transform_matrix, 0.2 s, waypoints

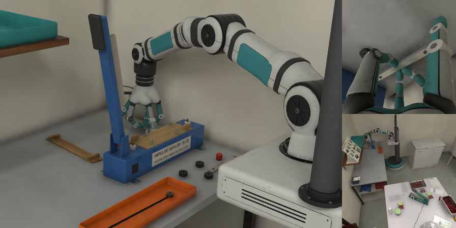R 761 -194 821, 0 0 -100, -15 -99 0, 14, tips 0 -15 132, 101 -33 139, 7 13 132, -7 13 132, -98 -32 140. Base. Camera -454 1107 1498, 61 -72 -33, -75 -66 5
matrix: 0.989 -0.150 -0.002 0.761 -0.150 -0.989 0.000 -0.194 -0.002 0.000 -1.000 0.821; gripper: 0.014; thumb: 0.000 -0.015 0.132; index: 0.101 -0.033 0.139; middle: 0.007 0.013 0.132; ring: -0.007 0.013 0.132; little: -0.098 -0.032 0.140
base: 0.000 0.000 0.000

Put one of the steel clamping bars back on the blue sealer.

matrix: 0.996 0.092 -0.003 0.753 0.092 -0.996 -0.001 -0.190 -0.003 0.001 -1.000 0.869; gripper: 0.000; thumb: 0.000 -0.006 0.125; index: 0.100 -0.032 0.140; middle: 0.005 0.003 0.126; ring: -0.005 0.004 0.126; little: -0.091 -0.030 0.144
